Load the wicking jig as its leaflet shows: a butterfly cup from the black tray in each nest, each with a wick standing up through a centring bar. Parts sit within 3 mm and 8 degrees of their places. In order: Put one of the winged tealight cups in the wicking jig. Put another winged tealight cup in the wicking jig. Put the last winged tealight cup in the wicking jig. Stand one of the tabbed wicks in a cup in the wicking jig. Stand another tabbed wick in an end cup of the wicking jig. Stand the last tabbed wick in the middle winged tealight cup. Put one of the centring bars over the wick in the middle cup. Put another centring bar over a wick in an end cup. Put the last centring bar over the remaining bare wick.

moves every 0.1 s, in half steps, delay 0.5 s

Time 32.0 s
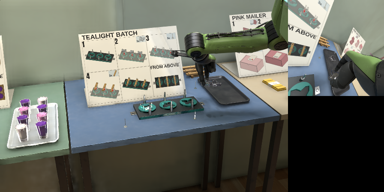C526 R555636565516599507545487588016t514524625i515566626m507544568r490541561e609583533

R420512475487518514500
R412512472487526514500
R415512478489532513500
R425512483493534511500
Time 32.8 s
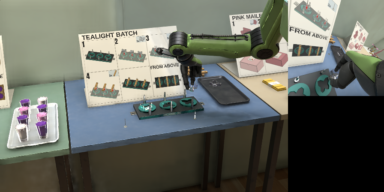C526 R534639559504600495560502580016t514524625i515566626m507544568r490541561e587589525

R474514492500536496500
R481514490501536495500
R488512488501532495500
R494512490503528494500
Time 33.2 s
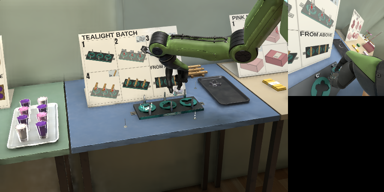C526 R523641556498600491577507564016t514524625i515566626m507544568r490541561e575588522

R499514491500522493500
R500516493501516495500
R502516496501510497500
R502516499
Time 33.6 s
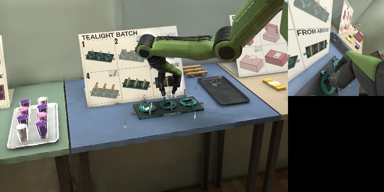C526 R517644555498600491591505541016t514524625i515566626m507544568r490541561e562585519

R500510500
hold
hold
Rt502505499
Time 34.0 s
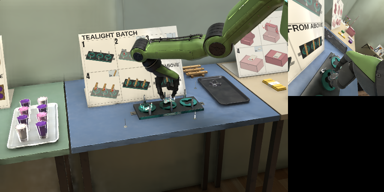C526 R517647553502600492597500525016t514524625i515566626m507544568r490541561e555582518

hold
hold
hold
hold
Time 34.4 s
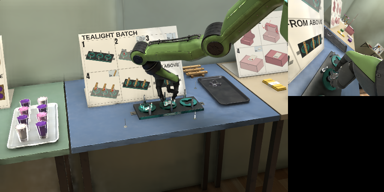C526 R517649553502600493597500524016t514524625i515566626m507544568r490541561e554581518

R500504500
R500508500500502500500
R497510499
R499510498500502500500
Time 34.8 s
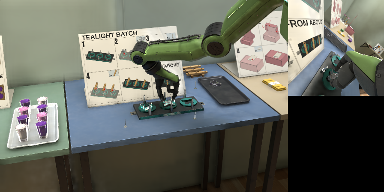C526 R517649553502600493597500524016t516524625i515566626m507544568r490541561e554581518

R500510500
R500508500
R500504500
hold
R500500500499500498500
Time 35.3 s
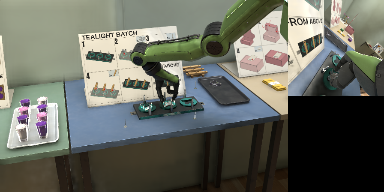C526 R517651553502600492597500523016t516524625i515566626m507544568r490541561e553581518

Rt499505499
R500500500500500500500
hold
hold
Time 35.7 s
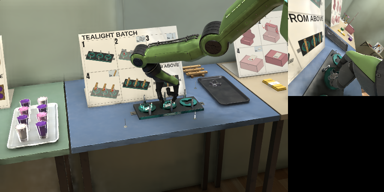C526 R517652553501600492598501522016t516524625i515566626m507544568r490541561e552580517

Rt500503499i500497499
Rt500501500i500499500
Rt500499500i500501500
Rt500498500i500502500
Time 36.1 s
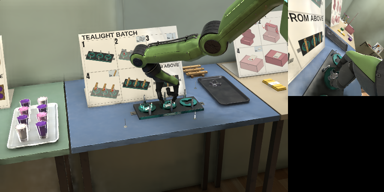C526 R517652553502600492598500522016t515524624i515566626m507544568r490541561e552580517

Rt500497500i500504500
Rt500496500i500505500
Ri500506500m500500502r500499502
Ri500506500m500499504r500499504
Rt501500500i500503500m500499505
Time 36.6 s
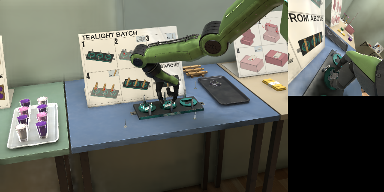C526 R517652553502600492598500522019t515522624i515568626m507544568r490541561e552580517

Rr500500503
Ri500499500
Rm500500501
hold
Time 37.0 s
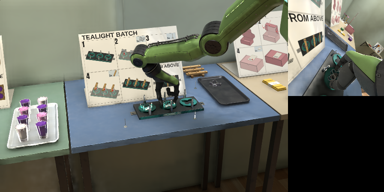C526 R517652553502600492598500522025t515519624i515573626m507544569r490540562e552580517

hold
R499492498
R499482498
R499480503500496500500
R498484508498492501500
R498486513495484503500
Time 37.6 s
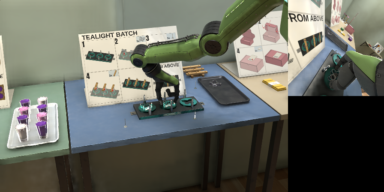C526 R517652553502600492598500522025t515519624i515574626m507543574r490540566e552580517

R496484516493478504500
R499480522493470504500
R503478526493466504500
R513480527492462502500
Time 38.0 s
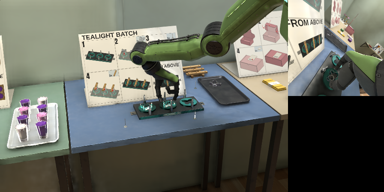C526 R517649553502600492597500524025t515519624i515574626m507543574r490540566e553581518

R519482528493460500500
R528484528494460497500
R532486528495462496500
R538488526496462493500
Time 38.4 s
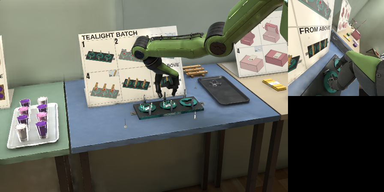C526 R516646556501599487591505541025t515519624i515574626m507543574r490540566e557582520

R546490527497462490500
R551492528497462488500
R552494530499464487500
R552494534501464486500
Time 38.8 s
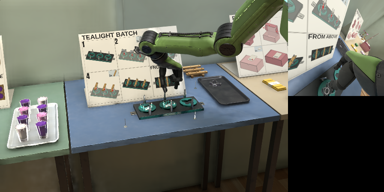C526 R522642563507598483574506567025t515519624i515574626m507543574r490540566e568584525

R553496536502464487500
R550498538502462487500
R551500540504462486500
R549500541504464486500
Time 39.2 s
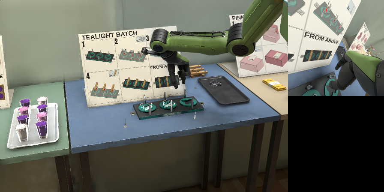C526 R532640569519597485554503584025t515519624i515574626m507543574r490540566e579585529

R549500541504464484500
R547500542504464484500
R547500545504464484500
R547502545504466484500
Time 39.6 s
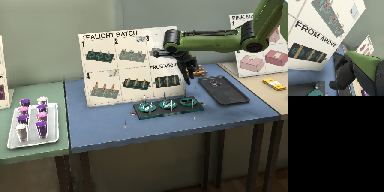C526 R543639577532595493529497596025t515519624i515574626m507543574r490540566e591583534

R547502545504466484500
R547506545504464484500
R547510545503464485500
R541518539499468487500
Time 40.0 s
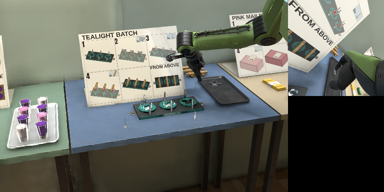C526 R554639586542590506503492600025t515519624i515574626m507543574r490540566e603578539

R533526529497470490500
R526530517495476496500
R519530510495482499500
R511526503496490500500
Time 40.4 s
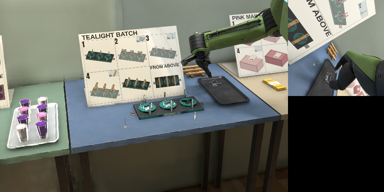C526 R563640595549585518480491598025t515519624i515574626m507543574r490540566e610574542

R504522500496496500500
R499512498
hold
hold
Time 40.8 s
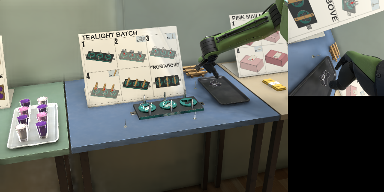C526 R569645601550583526461495592025t515519624i515574626m507543574r490540566e616569544

hold
hold
hold
hold
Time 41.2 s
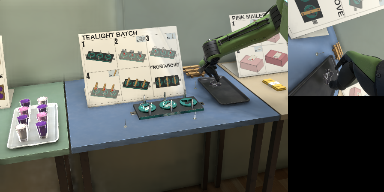C526 R570649601549584525458498591025t515519624i515574626m507543574r490540566e617570543

R500510500498500501500
R502520499497500502500
R502524499495500503500
R500522500497500502500
R498516501
R500512500498500501500
hold
R500502500500500500500
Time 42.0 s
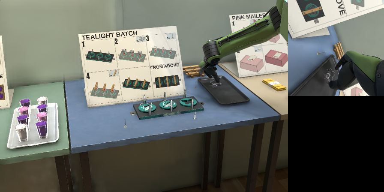C526 R570651601549584524458499591025t515519624i515574626m507543574r490540566e616571542

hold
hold
Rt500504500i500496500
Rt500510500i500495500
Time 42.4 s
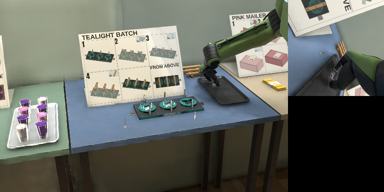C526 R570655601548585522458500591025t515519624i515574626m507543574r490540566e615573541

Rt500505500i500495500
Rt500504500i500495500
Rt500501500i500498500
Rt500505499i500496499m500500498r500500498
Rm500500497r500500497
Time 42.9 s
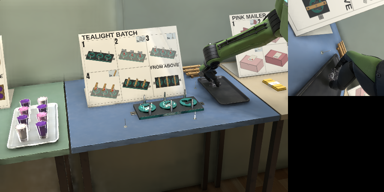C526 R570655601548585522458500591023t515520624i515573626m507543574r490540566e615574541

Rt500506499i500495499m500500497r500500497
Rm500500497r500500497
Rr500501498
Rm500500498
hold
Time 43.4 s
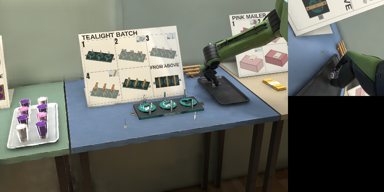C526 R570655601548585522458500591016t515526625i515569626m507543573r490540565e615573541

hold
R500490500502500499500
R499482498503500498500
R499474498503496498500
R498470497504492495500
R493462492505484493500
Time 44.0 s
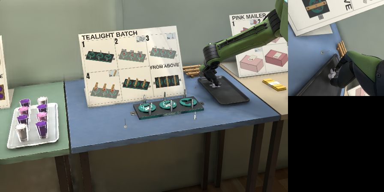C526 R570655601548585522458500591015t515527625i515569626m507543569r490541561e615573541

R486458485504478491500
R478460471501470490500
R473466458498466492500
R469476451496462493500
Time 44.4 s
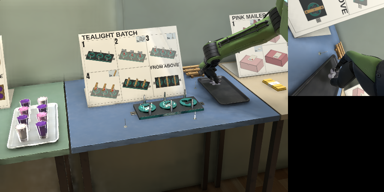C526 R570650601549584525455499590015t515527625i515569626m507543568r490541561e617570543

R467484447494462494500
R466492446493462495500
R466496446491462496500
R470498448492462498500
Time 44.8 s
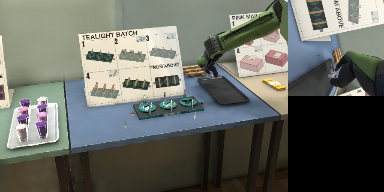C526 R567643597548581535441500581014t515527625i515569626m507543568r490541561e620565546

R470500448492462498500
R471502450492462498500
R472502452493462500500
R473500453495460499500
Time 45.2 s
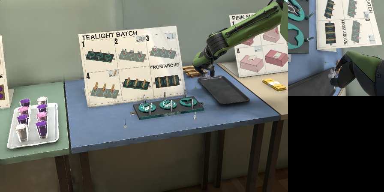C526 R560639587541581543421507562014t515527625i515569626m507543568r490541561e623560548

R473500453496460500500
R473502453496462500500
R473502453497462502500
R470504453498462504500
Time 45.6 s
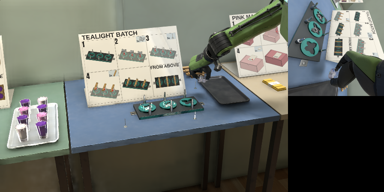C526 R552639576527583549407511534014t515527625i515569626m507543568r490541561e625558549

R470508453498462508500
R472516456497466511500
R475522461495472512500
R485532470497478511500
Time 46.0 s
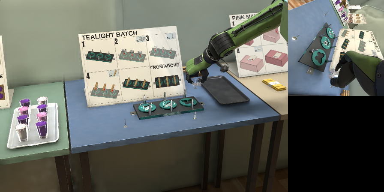C526 R546639568515584553401512510014t515527625i515569626m507543568r490541561e626558548

R492538479498484508500
R498536489499492505500
R500526496499498503500
hold
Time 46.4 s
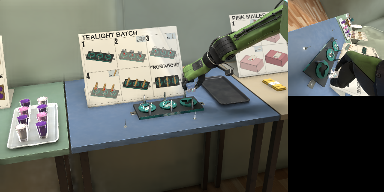C526 R540642558497585553401506484014t515527625i515569626m507543568r490541561e628562545

hold
hold
hold
hold
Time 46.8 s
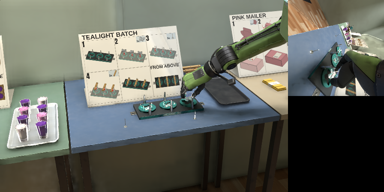C526 R538649554487585551403500475014t515527625i515569626m507543568r490541561e630570537

Rt499505499i501494499r500500499
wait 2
R501506502
R501510502
R500512500502500499500
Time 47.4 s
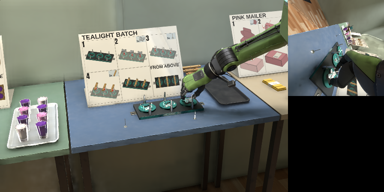C526 R538650554487585551403500475014t515527625i515569626m507543568r490541561e630571536

R500510500
R500510500
R500508500
hold
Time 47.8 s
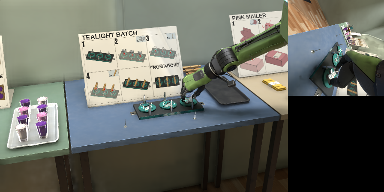C526 R538650555487585551403500475014t514527624i515569626m507543568r490541560e630571536

hold
Rt501504499i501496499
Rt500501500i500499500
Rt500499500i500501500
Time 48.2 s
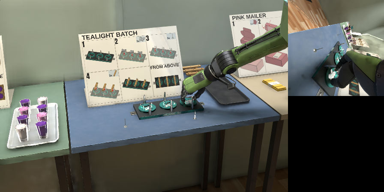C526 R538653555487584552403501475014t514527624i515569626m507543568r490541560e630574534

R502502499500500500500t500498500i500503500
Rt500497500i500504500
Rt500496500i500505500
Rt500494500i500507500m500500502r500499503
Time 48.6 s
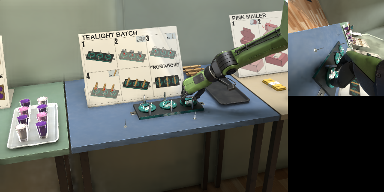C526 R538653555487584552403500475015t514526625i515568625m507543568r490541560e630574534

Rt501494499m500500504r500499504
Ri501505500m499500504r500499504
R500500500t501499500m499500503r500500503
Rt501501501m500500502
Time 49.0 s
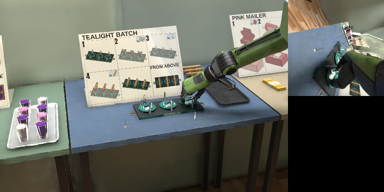C526 R538653555487584552403500475018t514524625i515570625m507543568r490541560e630574533

Ri500502501
Ri500501501
Rt500501500i500499501
Rt500505499i500497500
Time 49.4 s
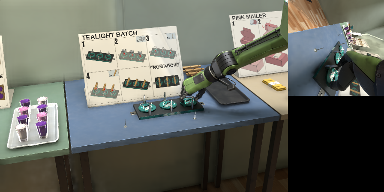C526 R538653555487584552403500475027t515517624i515576625m506543572r490540564e630574533

Rt500510499i501492499m500500498r500500498
R500494500t500512498i501490498m500500497r500500497
R500486500t500509499i501494499m500500497r500500497
R498478501t500496500i499505501m500500502r500500502
R500474500499498498500t500493501i499506501m500500502
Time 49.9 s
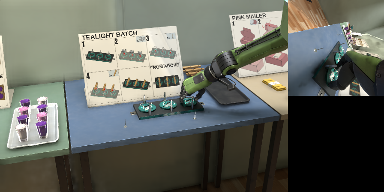C526 R538653555487584552403500475027t515518625i515576626m506543574r490540566e630574534

R499474498t500493501m500500502
R502484499t500498500i500501500m500501501
hold
hold
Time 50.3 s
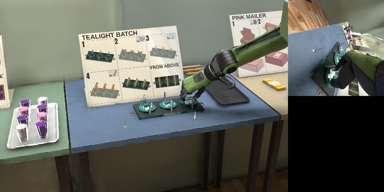C526 R538650555487585552403501475017t515525624i515571625m507543571r490540563e630572536

hold
hold
hold
hold
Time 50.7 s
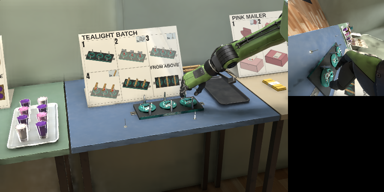C526 R538647555487585551403501474025t515519625i515575626m507543574r490540566e630568539

Rt500499500i500501500
Rt500493501i500509501
Rt500482501i500518501
Rt500478500i500526498
Rt501478498i501518498
hold
Rt500492498i500504499
hold
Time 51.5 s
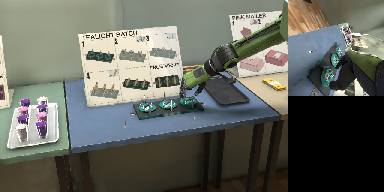C526 R538647555487585551403501474033t515515625i515581626m507544574r490540566e630568539

hold
hold
hold
R500490500
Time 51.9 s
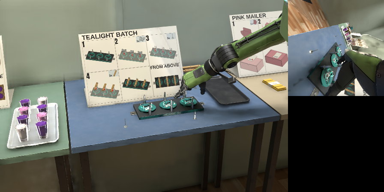C526 R538647555487585551403501474069t516490624i516603625m507544574r490540566e630568539

R499482498
R494480497500498500500
R486482492503496501500
R469480483507494505500
R453480472509492508500
R437486460509492511500
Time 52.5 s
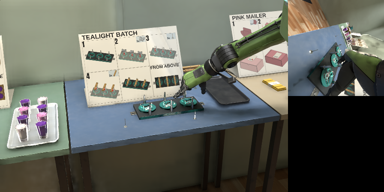C526 R538646555487585551403501474072t515488623i515605624m507544574r490540566e630567539

R425492451506494515500
R413498446506496515500
R409500447505496513500
R406502446505494513500
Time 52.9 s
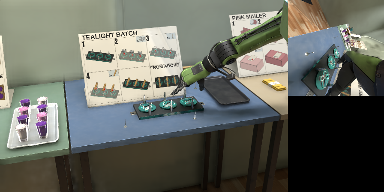C526 R533642552484583553404500471072t515488623i515605624m507544574r490540566e629569539

R407502448506494510500
R409502447507492508500
R411500446507490505500
R411500446507490505500
